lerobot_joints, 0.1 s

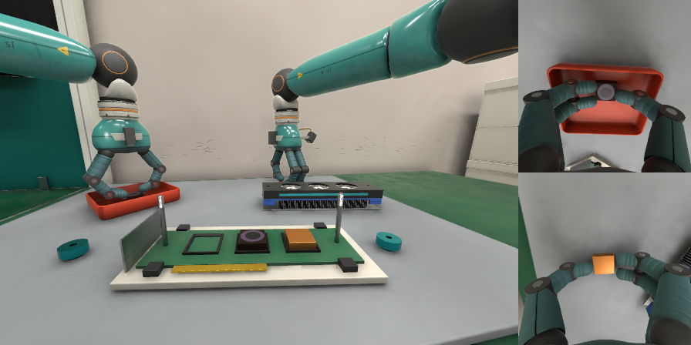R joints 114 34 -80 53 -86 87 21, 646 -80 17, 0 -1 -100, -93 -37 1, 29, tips 0 -24 130, 12 22 131, -12 23 131. L joints 98 69 -67 95 -90 88 8, 550 245 21, 0 0 -100, 76 -65 0, 23, tips 0 22 130, 12 -18 131, -12 -18 131. Torso joints 384. Base. Camera 189 -2 142, 98 -2 -20, -2 -100 0
{"right_j1.pos": 113.7, "right_j2.pos": 34.1, "right_j3.pos": -80.1, "right_j4.pos": 52.7, "right_j5.pos": -85.9, "right_j6.pos": 86.6, "right_j7.pos": 21.4, "right_grip.pos": 23, "right_thumb_x.pos": 0.0, "right_thumb_y.pos": -24.1, "right_thumb_z.pos": 129.7, "right_index_x.pos": 11.5, "right_index_y.pos": 22.1, "right_index_z.pos": 130.7, "right_middle_x.pos": -11.5, "right_middle_y.pos": 22.7, "right_middle_z.pos": 130.5, "left_j1.pos": 98.3, "left_j2.pos": 68.8, "left_j3.pos": -67.5, "left_j4.pos": 94.8, "left_j5.pos": -89.6, "left_j6.pos": 88.0, "left_j7.pos": 7.8, "left_grip.pos": 18, "left_thumb_x.pos": 0.0, "left_thumb_y.pos": 22.1, "left_thumb_z.pos": 129.8, "left_index_x.pos": 11.5, "left_index_y.pos": -17.7, "left_index_z.pos": 130.7, "left_middle_x.pos": -11.5, "left_middle_y.pos": -17.7, "left_middle_z.pos": 130.6, "t1.pos": 384.4, "forward.pos": 0.0, "left.pos": 0.0, "turn_left.pos": 0.0}

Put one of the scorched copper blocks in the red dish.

{"right_j1.pos": 113.7, "right_j2.pos": 34.2, "right_j3.pos": -80.1, "right_j4.pos": 52.8, "right_j5.pos": -85.9, "right_j6.pos": 86.6, "right_j7.pos": 21.5, "right_grip.pos": 18, "right_thumb_x.pos": 0.0, "right_thumb_y.pos": -21.1, "right_thumb_z.pos": 129.7, "right_index_x.pos": 11.5, "right_index_y.pos": 17.1, "right_index_z.pos": 130.7, "right_middle_x.pos": -11.5, "right_middle_y.pos": 17.7, "right_middle_z.pos": 130.5, "left_j1.pos": 98.7, "left_j2.pos": 69.0, "left_j3.pos": -67.3, "left_j4.pos": 95.2, "left_j5.pos": -89.3, "left_j6.pos": 88.5, "left_j7.pos": 8.1, "left_grip.pos": 23, "left_thumb_x.pos": 0.0, "left_thumb_y.pos": 26.0, "left_thumb_z.pos": 129.8, "left_index_x.pos": 11.5, "left_index_y.pos": -21.7, "left_index_z.pos": 130.7, "left_middle_x.pos": -11.5, "left_middle_y.pos": -21.7, "left_middle_z.pos": 130.6, "t1.pos": 384.4, "forward.pos": 0.0, "left.pos": 0.0, "turn_left.pos": 0.0}
